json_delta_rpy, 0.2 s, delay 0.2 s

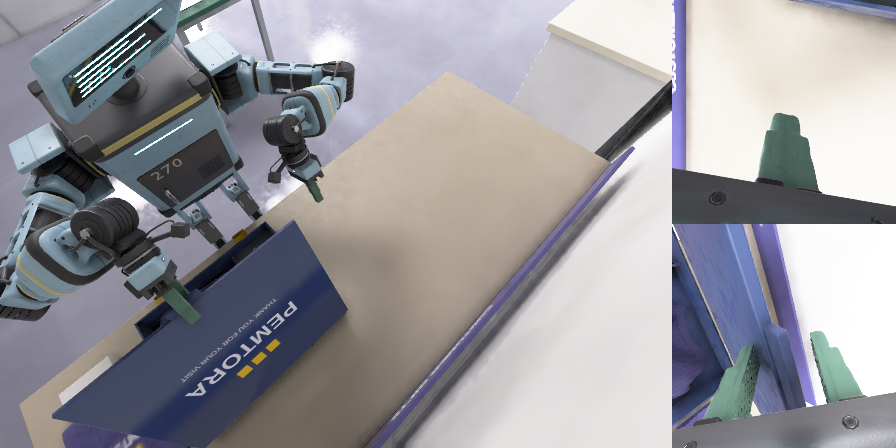R 583 -165 1280, 75 -1 -67, 67 0 75, 44. L 472 215 1122, 47 0 -88, -88 0 -47, 0. Base. Camera 871 -13 1850, -37 25 -89, 66 75 -6

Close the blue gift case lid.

{"right": {"position": {"x": -19.3, "y": 0.2, "z": -7.5}, "rotation": {"roll": 0.0, "pitch": -0.7, "yaw": 0.0}, "grip": 0.34}, "left": {"grip": 0.03}}
